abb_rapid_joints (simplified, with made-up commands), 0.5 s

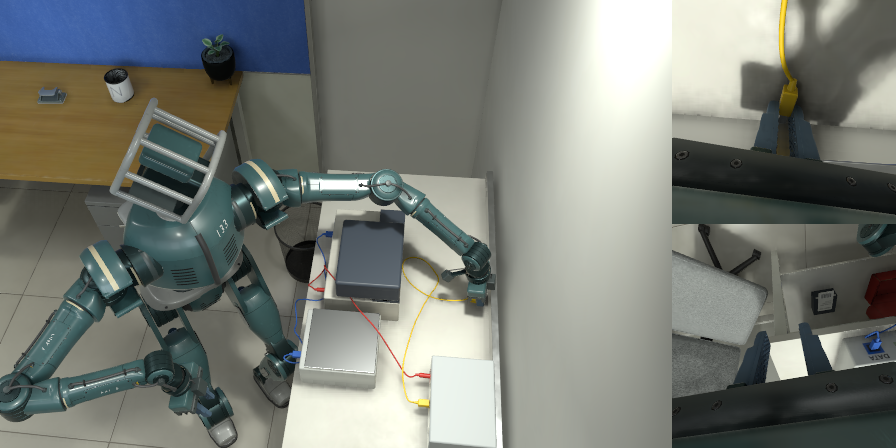R joints 86 66 -93 137 77 -69 22, 353 -172 143, 21 26 -94, -78 63 0, 34. L joints 80 62 -109 47 101 -57 24, 497 619 17, 13 12 -98, -62 78 1, 13. Torso joints 395. Base. Camera 1101 -257 1680, -51 34 -79, 59 80 -4
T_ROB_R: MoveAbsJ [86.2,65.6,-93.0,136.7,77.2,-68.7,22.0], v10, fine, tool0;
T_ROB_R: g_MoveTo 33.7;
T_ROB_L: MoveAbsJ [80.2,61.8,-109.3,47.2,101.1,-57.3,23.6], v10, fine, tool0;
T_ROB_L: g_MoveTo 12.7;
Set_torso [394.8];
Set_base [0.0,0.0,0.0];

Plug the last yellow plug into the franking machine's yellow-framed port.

T_ROB_R: MoveAbsJ [86.6,57.7,-89.8,132.4,81.2,-68.2,30.1], v150, fine, tool0;
T_ROB_L: MoveAbsJ [85.1,63.3,-107.7,50.5,99.1,-62.3,24.9], v100, fine, tool0;
T_ROB_L: g_MoveTo 0.0;
Set_base [-0.1,0.0,0.0];
